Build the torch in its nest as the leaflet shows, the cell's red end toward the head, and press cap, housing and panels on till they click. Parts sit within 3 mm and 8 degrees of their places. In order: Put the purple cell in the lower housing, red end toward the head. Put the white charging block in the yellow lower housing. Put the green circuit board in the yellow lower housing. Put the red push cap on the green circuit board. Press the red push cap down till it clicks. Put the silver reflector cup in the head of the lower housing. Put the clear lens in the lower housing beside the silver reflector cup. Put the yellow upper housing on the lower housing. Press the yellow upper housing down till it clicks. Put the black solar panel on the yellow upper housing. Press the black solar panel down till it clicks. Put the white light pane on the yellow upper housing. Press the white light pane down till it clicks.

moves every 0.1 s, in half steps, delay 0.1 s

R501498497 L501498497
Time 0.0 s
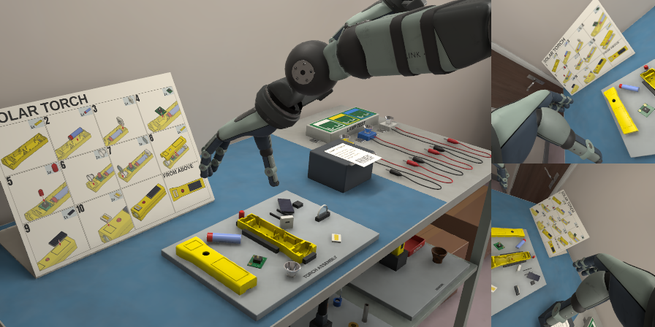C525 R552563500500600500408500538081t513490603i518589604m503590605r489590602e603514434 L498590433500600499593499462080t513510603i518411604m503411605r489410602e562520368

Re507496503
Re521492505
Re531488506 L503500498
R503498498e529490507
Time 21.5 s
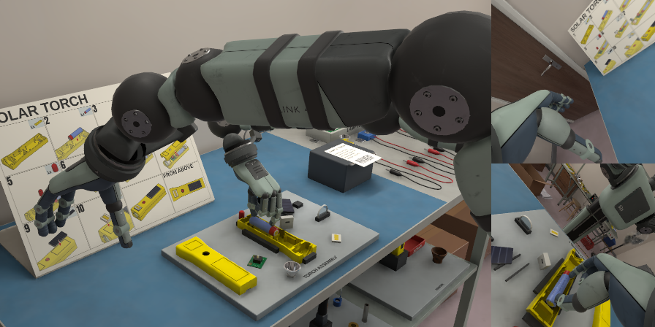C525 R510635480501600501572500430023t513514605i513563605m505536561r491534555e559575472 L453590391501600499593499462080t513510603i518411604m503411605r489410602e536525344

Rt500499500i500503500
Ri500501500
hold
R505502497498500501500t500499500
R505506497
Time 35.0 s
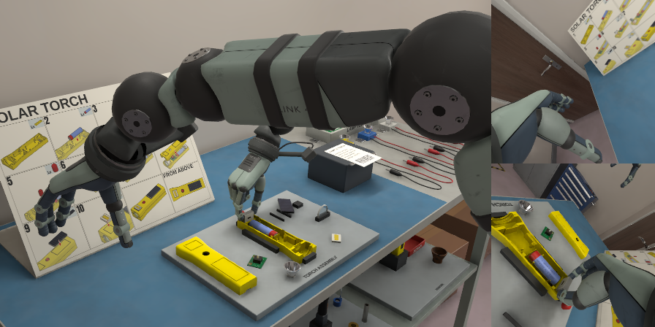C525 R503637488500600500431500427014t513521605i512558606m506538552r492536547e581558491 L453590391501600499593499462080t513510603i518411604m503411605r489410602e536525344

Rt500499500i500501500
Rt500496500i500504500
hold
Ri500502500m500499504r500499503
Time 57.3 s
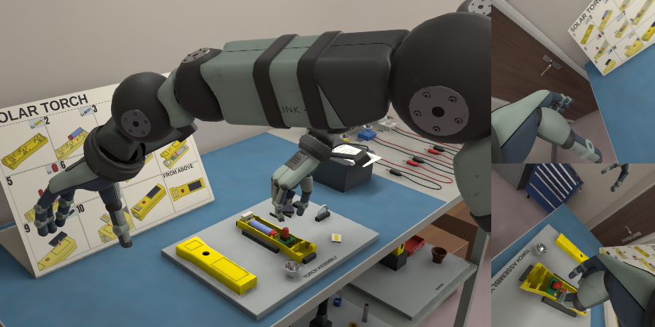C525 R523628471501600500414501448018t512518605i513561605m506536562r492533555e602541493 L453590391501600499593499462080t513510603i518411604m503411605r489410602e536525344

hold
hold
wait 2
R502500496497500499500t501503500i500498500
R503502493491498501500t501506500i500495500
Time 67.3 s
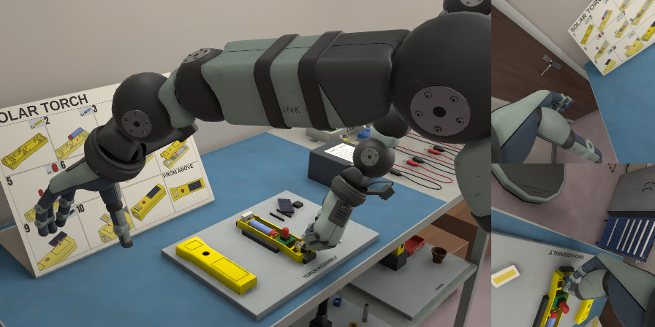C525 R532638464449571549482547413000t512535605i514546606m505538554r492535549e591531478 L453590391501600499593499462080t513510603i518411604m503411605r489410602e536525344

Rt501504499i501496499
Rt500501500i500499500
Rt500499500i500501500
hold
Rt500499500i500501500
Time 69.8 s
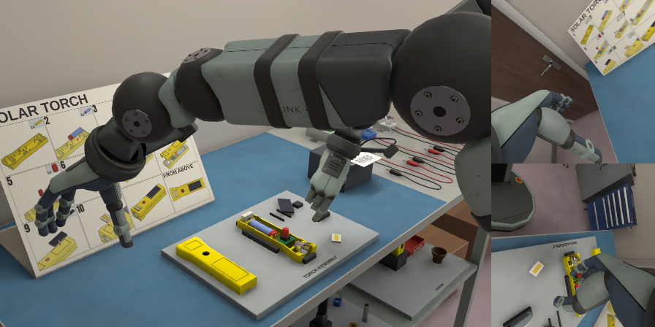C525 R539629481488594532455524414028t512511605i513567605m505536562r492534555e607532487 L453590391501600499593499462080t513510603i518411604m503411605r489410602e535525344

R511498548474526491500
R511500548474526491500
R508504548474526493500
R509510542478522496500
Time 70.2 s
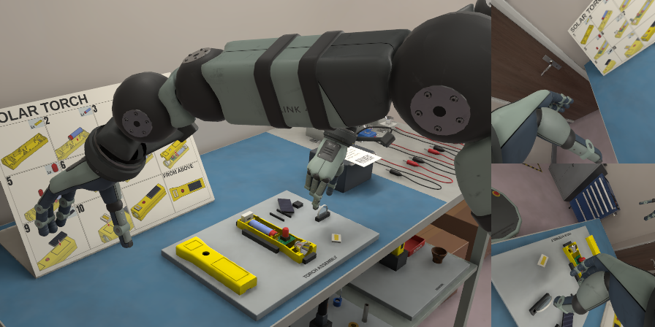C525 R541629491499599514440511420028t512511605i513567605m505536562r492534555e611539493 L453590392501600499593499462080t513510603i518411604m503411605r489410602e536525344

R510516532482518498500
R507518522487512499500
R505516511493508500500
R501510502
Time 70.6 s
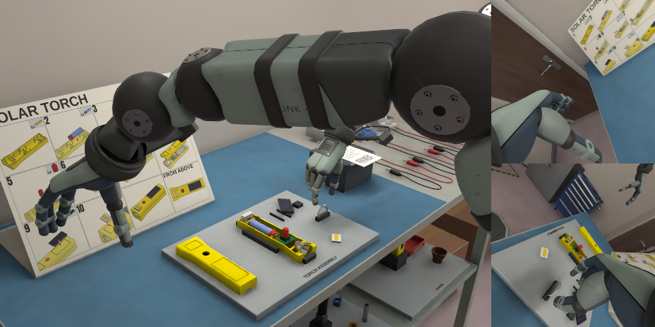C525 R542633498502600501432502427028t512511605i513567605m505536562r492534555e613545498 L453590392501600499593499462080t513510603i518411604m503411605r489410602e536525344

hold
R501498497
hold
hold
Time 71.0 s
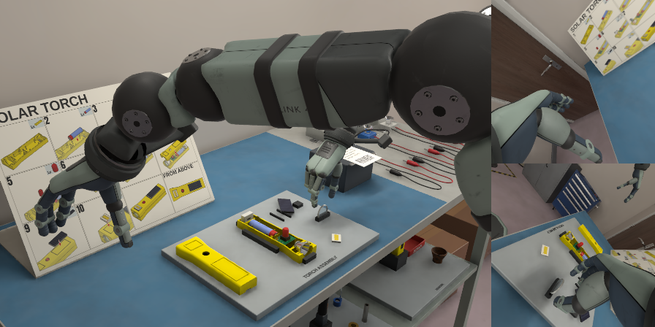C525 R542634498501600501431502428028t512511605i513567605m505536562r492534555e613545498 L453590392501600499593499462080t513510603i518411604m503411605r489410602e536525344

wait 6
R502502496
R501506494
R501512494498500501500
R501516494
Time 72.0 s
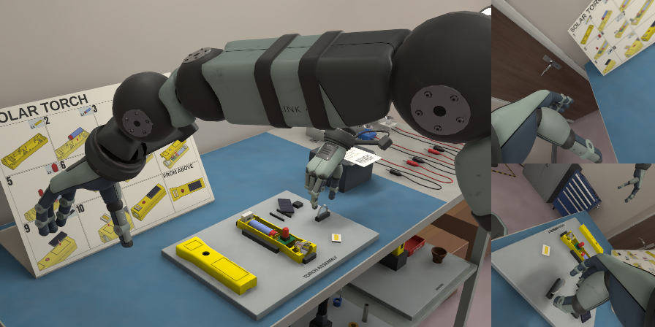C525 R542635497501600501431501428028t512511605i513567605m505536562r492534555e612545498 L453590392501600499593499462080t513510603i518411604m503411605r489410602e536525344

R502518496
R502516496
R501510497
R501506497
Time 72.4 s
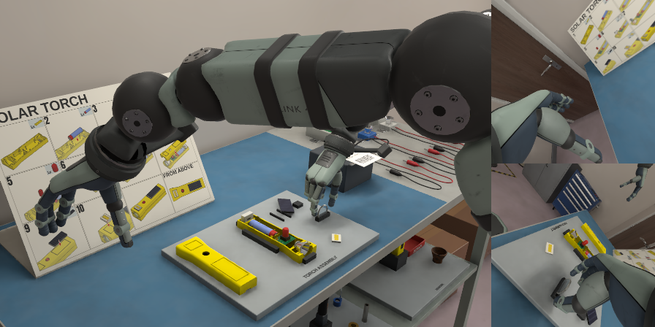C525 R542639497501600500431501428028t512511605i513567605m505536562r492534555e611548499 L453590392501600499593499462080t513510603i518411604m503411605r489410602e536525344

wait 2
Rt500503500i500499500
Rt500506500i500495500
Rt500506500
Rt500505500i500495500
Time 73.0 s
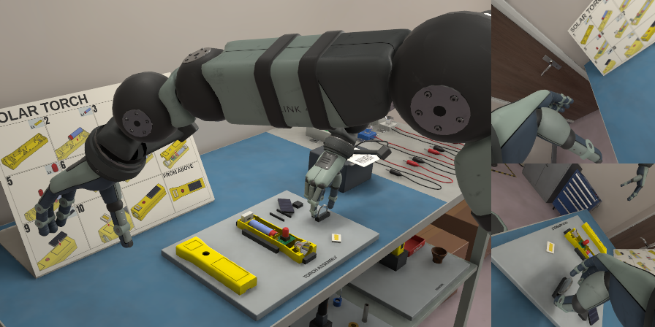C525 R542639497501600500431501428025t512514605i513566605m505536562r492534555e611548499 L453590392501600499593499462080t513510603i518411604m503411605r489410602e536525344

Rt500505500i500496500
Rt500504500i500496500
Rt500504500i500496500
Rt500499500i500498500
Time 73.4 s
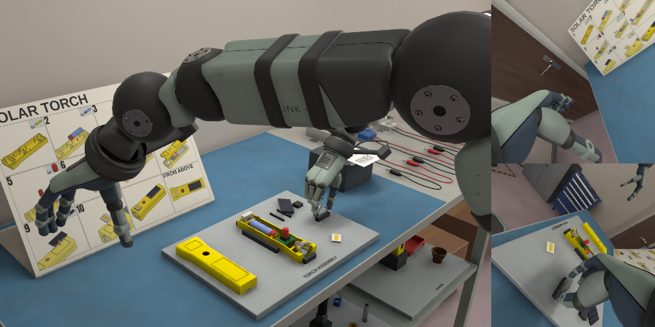C525 R542639497501600500431501428017t513519605i513560605m505536562r492534555e611548499 L453590392501600499593499462080t513510603i518411604m503411605r489410602e536525344

Rt500504499i500497499m500500499
Rt501508498i501494499m500500497r500500498
hold
R502494499i501494499m500500497r500500497
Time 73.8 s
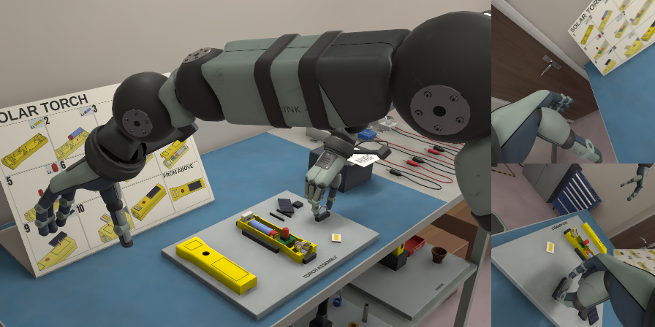C525 R542639497501600500431501428016t513520604i513560605m505536560r492534554e611548499 L453590392501600499593499462080t513510603i518411604m503411605r489410602e536525344

R501488497m500500497
R501476497i500493499r500500498e510496501
R502464496m500500497r500500498e513492498
R502466496498500501500e509490496
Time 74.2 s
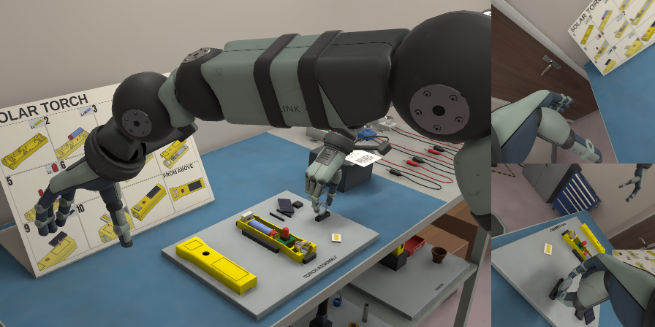C525 R542636497501600500431501428015t513521604i513560605m505536557r492534552e612547499 L453590392501600499593499462080t513510603i518411604m503411605r489410602e535525344

R502474499m500500498r500500498
hold
hold
Rt500506499m500501499r500501499
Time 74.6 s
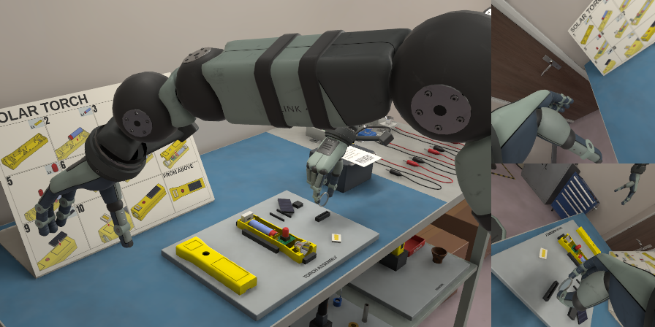C525 R542632497501600499431500428015t513520604i512560605m505536555r492534549e614545498 L453590392501600499593499462080t513510603i518411604m503411605r489410602e535525344

hold
R502496496
R501490490
R497482481
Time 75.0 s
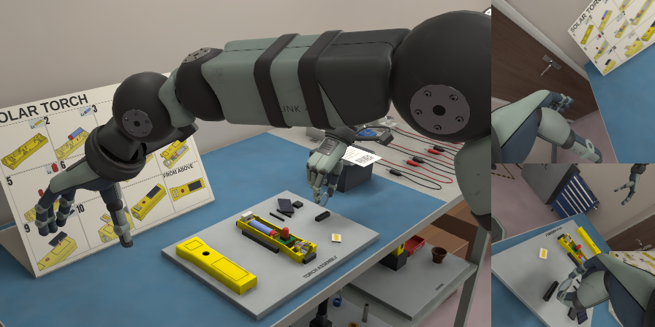C525 R542631496501600499431500428016t513520604i512559605m505537554r492535549e615545498 L453590392501600499593499462080t513510603i518411604m503411605r489410602e535525344

R488476460
R482474437500498500500
R476480415
R471488399500498500500
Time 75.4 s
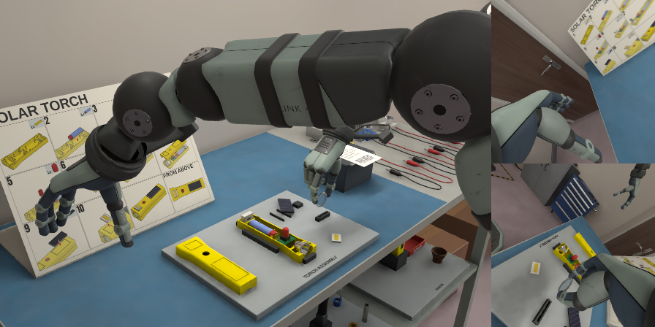C525 R539627485501600499431500427016t513520604i512559605m505537554r492535549e613541495 L453590392501600499593499462080t513510603i518411604m503411605r489410602e535525344

R470498395
R472510401498498501500
R477520419
R484524441498498501500
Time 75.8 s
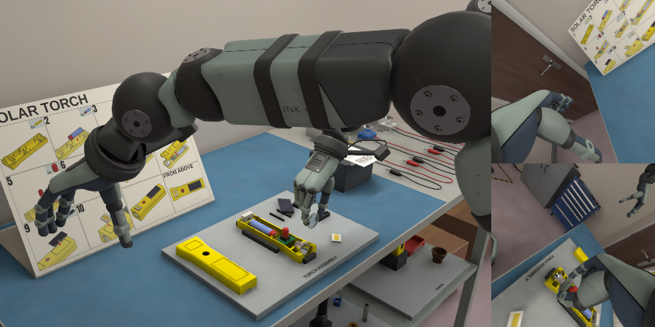C525 R533629465501600499432500426016t513520604i512559605m505537554r492535549e604539492 L453590391501600499593499462080t513510603i518411604m503411605r489410602e535525344

R492522467
R499518484
R503510493500500500500
hold
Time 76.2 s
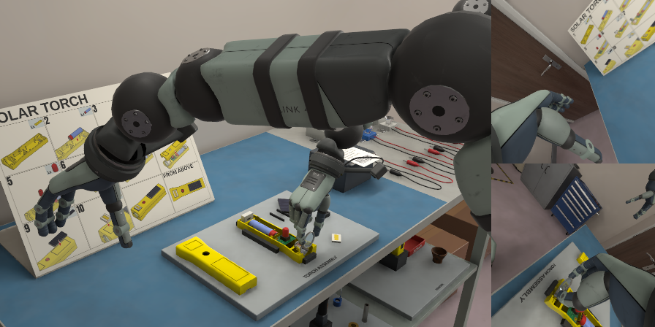C525 R531633460501600499433500426016t513520604i512559605m505537554r492535549e600540491 L453590392501600499593499462080t513510603i518411604m503411605r489410602e536525344

R502498499
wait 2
R498504504
R496508505500502500500
R498510504
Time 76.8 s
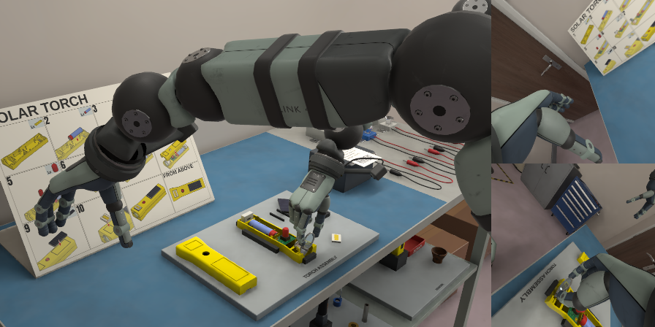C525 R531634461501600499433500426016t513520604i512559605m505537554r492535549e599541492 L453590391501600499593499462080t513510603i518411604m503411605r489410602e535525344

R500510500t499507499r499501499
R502514499
R502516499
R502512499
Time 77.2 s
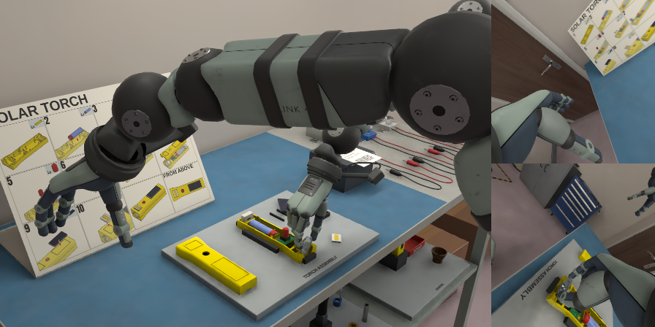C525 R531637461501600499432500427016t512520605i512559605m505537554r491536548e597543492 L453590391501600499593499462080t513510603i518411604m503411605r489410602e535525344

R502506499
hold
hold
hold
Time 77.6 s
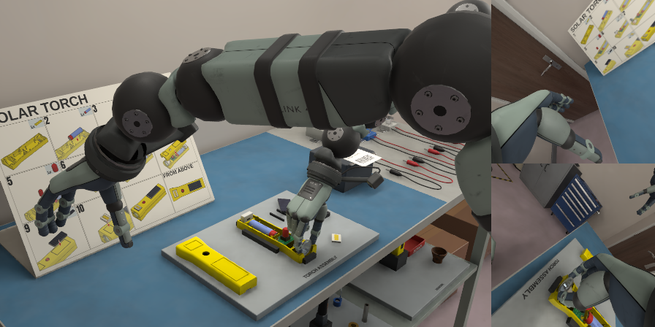C525 R531637461501600499432500427016t511520605i512560605m505537554r491536548e597543492 L453590391501600499593499462080t513510603i518411604m503411605r489410602e535525344

hold
hold
R503500501
R503496501e505504504
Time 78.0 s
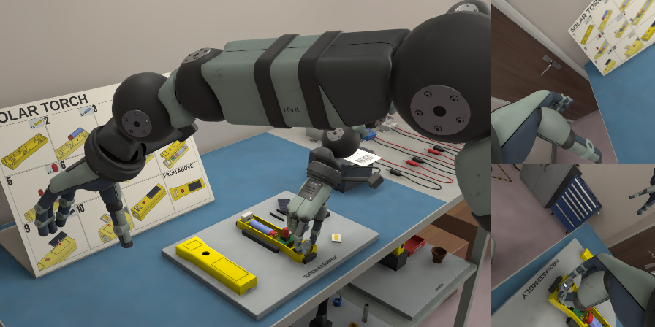C525 R530637461501600499432500427016t511520605i512560605m505537554r491536548e597543492 L453590391501600499593499462080t513510603i518411604m503411605r489410602e535525344

R504494499501504502500
R504494499502506503500
R504498499t501506499
R503504498
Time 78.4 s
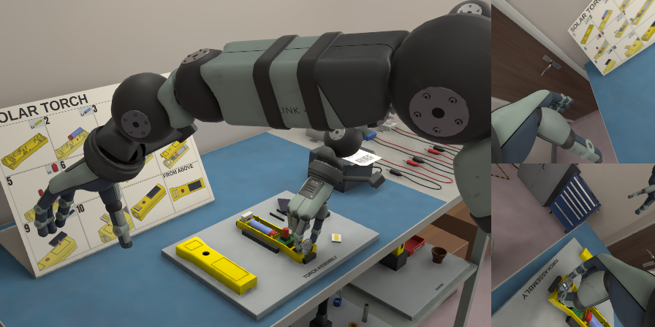C525 R531637461500600500430500428015t511521605i512560605m505537554r491536548e599543493 L453590391501600499593499462080t513510603i518411604m503411605r489410602e536525344

R501506497
R499506498502500499500
hold
hold
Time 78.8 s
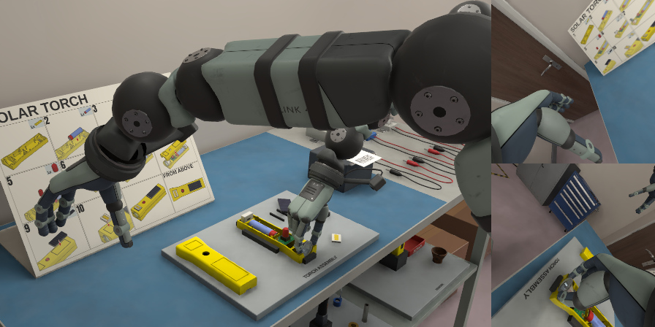C525 R531638461500600500430500428016t512520605i512560605m505537554r491536548e598543493 L453590391501600499593499462080t513510603i518411604m503411605r489410602e536525344

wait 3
Rt501503499i501496499
Rt500501500i500500501
Rt500499500i500501500
Ri500501500
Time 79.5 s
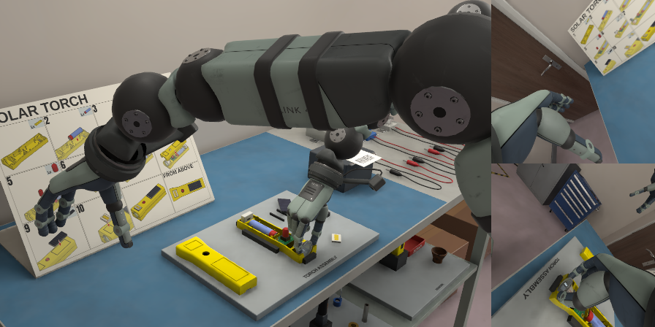C525 R531638461500600500430500428017t512519605i512560606m505537554r491536548e598543493 L453590391501600499593499462080t513510603i518411604m503411605r489410602e536525344

Rt500499500i500502500
Rt500499500i500502500
Rt500494500i500506500
Rt500493500i500507500m500499504r500499504
Rt501493500i500507500m500499506
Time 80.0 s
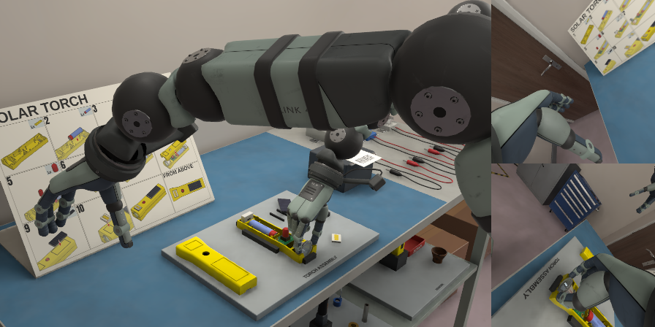C525 R531638461500600500430501428023t512515605i512565606m505537555r491536549e598543493 L453590391501600499593499462080t513510603i518411604m503411605r489410602e536525344

Rt501497500i500501500m500499506r500499505
R503496498t501500500m500500504r501499504
R503494498m500500503r501499504
R502486499t500504500i500498500
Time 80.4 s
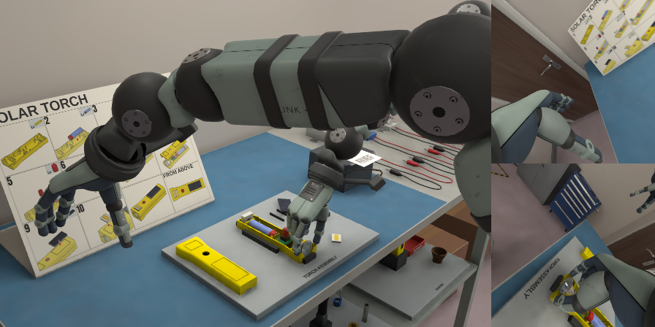C525 R531638461500600500430500428026t513513605i513566606m505536561r492534554e598543493 L453590391501600499593499462080t513510603i518411604m503411605r489410602e536525344

R502476499t500508499i501493499m500500499r500500499
R501470497t500501500i500499500m500501500r499500500
R501466497t500498500
R502470499m500500501r500500501
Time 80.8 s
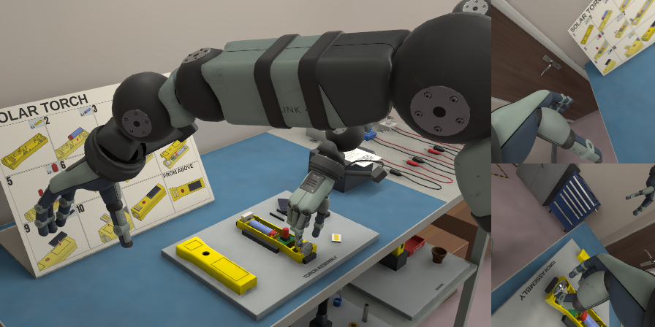C525 R531633461500600500430500428020t513517604i513563605m505537562r491534555e600541492 L453590391501600499593499462080t513510603i518411604m503411605r489410602e536525344

R502476499
R502486499
hold
hold
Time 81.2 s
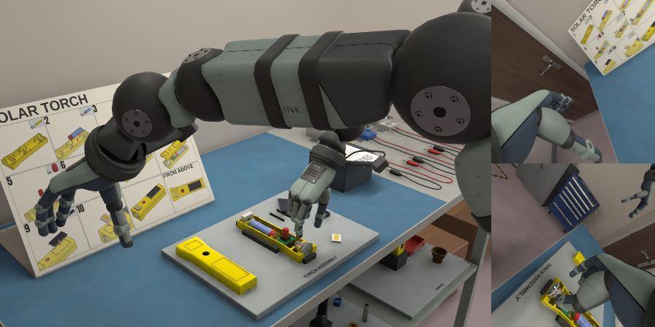C525 R531629461500600501430501428024t513514605i513565606m505537562r492534555e602539491 L453590391501600499593499462080t513510603i518411604m503411605r489410602e536525344

hold
Ri500501500m500500501
Rt500494501i501507501m499501509
Rt500486501i503513501m499511528
Rt500483500i506520499m499535539
Rt500483498m500546533
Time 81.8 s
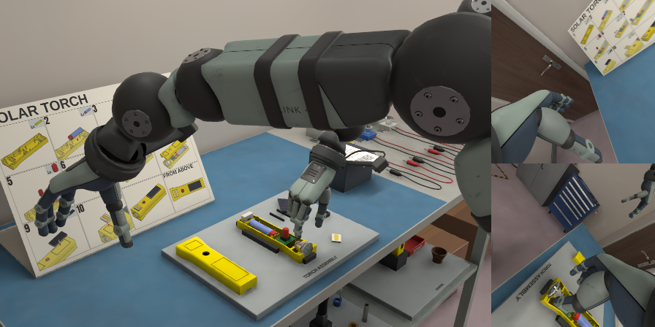C525 R531629461500600501430501428040t513505606i514574607m504540581r492534555e602539491 L453590391501600499593499462080t513510603i518411604m503411605r489410602e536525344

Rt500488498i504511498m501538516
Rt500492498m501520503
Rm501512499
Ri501501500
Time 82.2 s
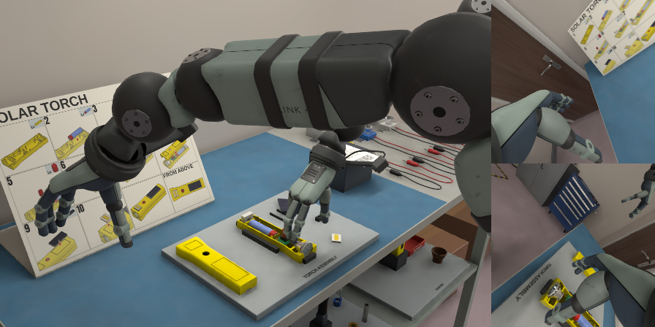C525 R531629461500600501430501428081t513491604i519589604m505582606r492534555e602539491 L453590391501600499593499462080t513510603i518411604m503411605r489410602e536525344

hold
hold
hold
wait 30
R489498495t500506501i500499500m500498500
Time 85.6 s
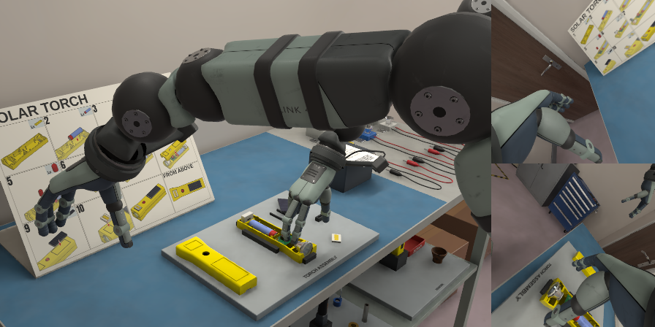C525 R531629461500600501430501428081t513490603i520589605m505590605r492534555e602539491 L453590391501600499593499462080t513510603i518411604m503411605r489410602e536525344

R476500492t500510501i500495501m500495500
R449504486t500512501i500492500m500491500
R429506480t500512500i500492499m500489500
R408508475t500506500i500493499m500489500
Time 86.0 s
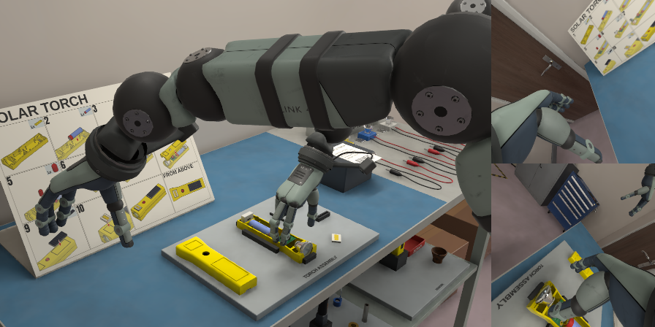C525 R521630459501600501430501428066t513502604i520579606m505581605r492534555e593540488 L453590392500600499593499462080t513510603i518411604m503411605r489410602e536525344

R399510472498500501500t500505500i500498499m500495500
R395510469i500496500m500495500
R402510472t500505500i500498500m500499500
R419512477t500508500i500496500m500497500r500500498
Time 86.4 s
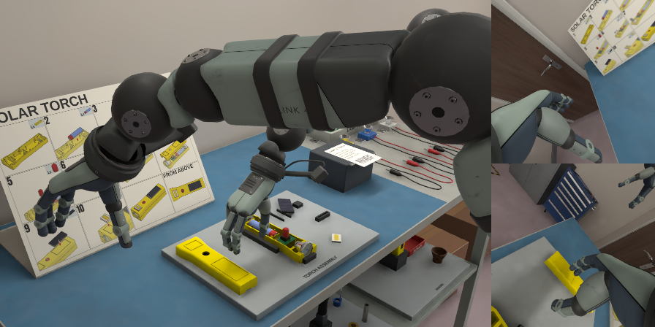C525 R498633453501600500430500428055t513507604i520574605m505574605r492534555e575548480 L453590391501600499593499462080t513510603i518411604m503411605r489410602e536525344

R440514482t500499500i500498500r500500501
R464512490t500497500r500500501
R485508496t500496500r500500501
R497502499
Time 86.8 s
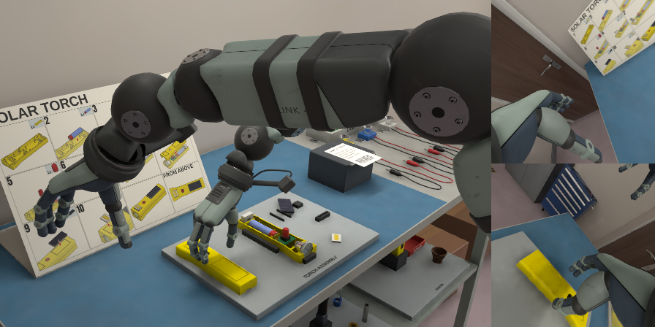C525 R489635451501600500430500428053t513507604i520572605m505572605r492534556e568554476 L453590391501600499593499462080t513510603i518411604m503411605r489410602e536525344

R502500499
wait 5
R503498501
hold
R503498501
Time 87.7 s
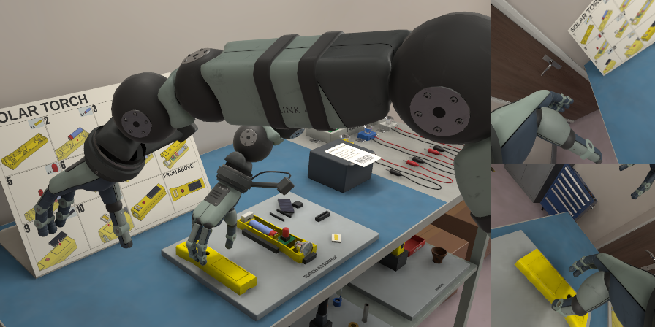C525 R489636451500600500430500428053t513507604i520572605m505572605r492534556e568554476 L453590391501600499593499462080t513510603i518411604m503411605r489410602e536525344

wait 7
R503502501
R501508502
R499516503502500499500
R501520502
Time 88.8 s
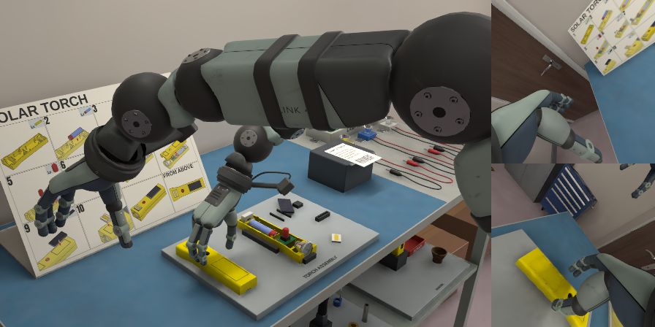C525 R489637451500600500430500428053t513507604i520572605m505572605r492534556e567555475 L453590391501600499593499462080t513510603i518411604m503411605r489410602e536525344

R503522501
R503518501
R503512501
R503508501
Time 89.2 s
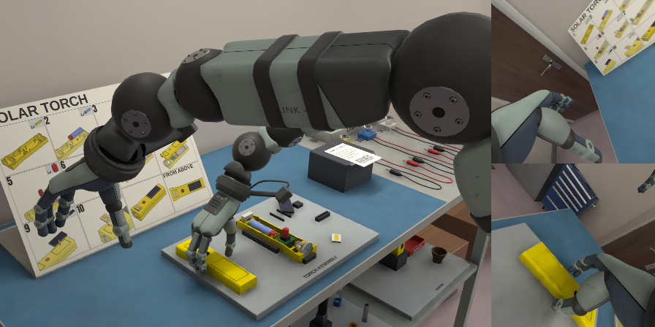C525 R489641451501600501430501428053t513507604i520572605m505572605r492534556e566557476 L453590391501600499593499462080t513510603i518411604m503411605r489410602e536525344

hold
R502500499
Rt500502500i500498500m500498500
Rt500505500i500495500m500495500
Rt500505500i500495500
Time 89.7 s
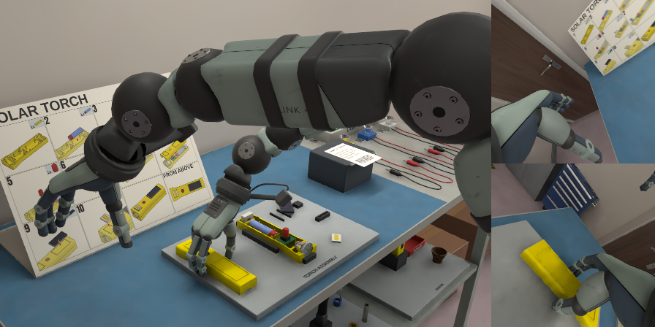C525 R489642452501600501430501428051t513507604i520571605m505571605r492534556e566558476 L453590391501600499593499462080t513510603i518411604m503411605r489410602e536525344

Rt500505500i500495500m500495500
Rt500504500i500495500m500495500
Rt500504500i500495500m500495500
Rt500504500i500495500m500495500
